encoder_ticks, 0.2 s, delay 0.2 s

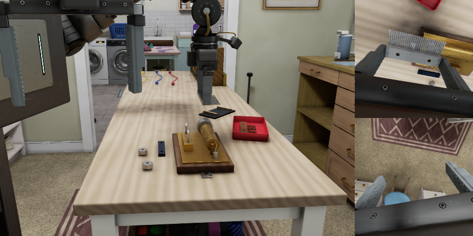R joints 146 28 -134 101 -70 45 -164, 501 -291 240, 0 0 -100, 71 71 0, 110. L joints 125 26 -120 104 -70 27 7, 518 217 119, 0 1 -100, 37 -93 -1, 96. Torso joints 634. Camera 700 -572 307, -29 91 -30, 95 31 0
3713,2366,519,3193,1252,2556,182,110,3475,2341,685,3236,1252,2359,2126,96,634

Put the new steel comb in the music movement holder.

3711,2367,520,3195,1253,2553,185,110,3442,2208,746,3201,1271,2366,2247,90,635
